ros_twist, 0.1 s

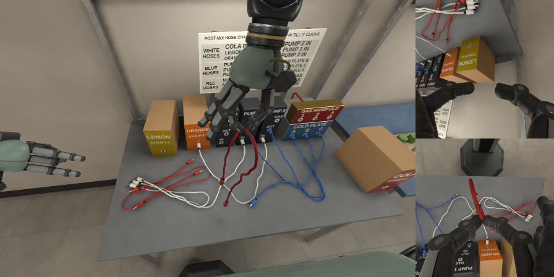R 375 -110 496, -22 12 -97, -9 99 14, 0, tips 0 -13 146, 23 77 145, 0 5 146, -23 83 143. L 492 395 331, 55 -39 -74, 57 82 -1, 25, tips 0 22 129, 23 -101 130, 0 -21 130, -23 -101 131. Base. Camera 132 -2 740, 66 -9 -74, -13 -99 1

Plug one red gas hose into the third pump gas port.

right_twist: {linear: {x: 0.000, y: -0.006, z: -0.001}, angular: {x: 0.00, y: 0.00, z: 0.00}}
right_gripper: {position: 0.000}
right_thumb: {thumb_x: 0.000, thumb_y: 0.000, thumb_z: 0.000}
right_index: {index_x: 0.000, index_y: 0.000, index_z: 0.000}
right_middle: {middle_x: 0.000, middle_y: 0.000, middle_z: 0.000}
right_ring: {ring_x: 0.000, ring_y: 0.000, ring_z: 0.000}
left_twist: {linear: {x: 0.000, y: 0.000, z: 0.000}, angular: {x: 0.00, y: 0.00, z: 0.00}}
left_gripper: {position: 0.025}
left_thumb: {thumb_x: 0.000, thumb_y: 0.000, thumb_z: 0.000}
left_index: {index_x: 0.000, index_y: 0.000, index_z: 0.000}
left_middle: {middle_x: 0.000, middle_y: 0.000, middle_z: 0.000}
left_ring: {ring_x: 0.000, ring_y: 0.000, ring_z: 0.000}
cmd_vel: {linear: {x: 0.000, y: -0.167}, angular: {z: 0.00}}
